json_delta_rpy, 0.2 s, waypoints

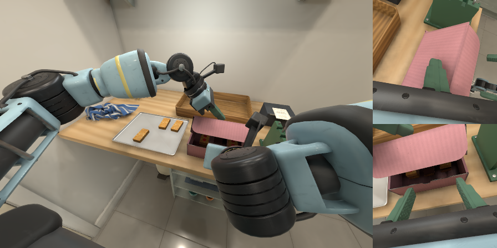R 467 -22 122, 75 0 -66, 0 -100 0, 75. L 590 11 151, 12 -67 -73, -98 -18 0, 0. Base. Head 17 39. Camera 226 25 402, 74 22 -63, 29 -96 0

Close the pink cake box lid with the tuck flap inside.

{"right": {"position": {"x": -4.8, "y": 11.8, "z": 0.2}, "rotation": {"roll": 0.0, "pitch": 0.1, "yaw": 0.2}}, "left": {"position": {"x": -5.1, "y": -0.1, "z": -3.3}, "rotation": {"roll": 0.1, "pitch": 0.1, "yaw": 0.5}}, "base": {"forward": -0.3, "left": 0.0, "turn_left": 0.0}}
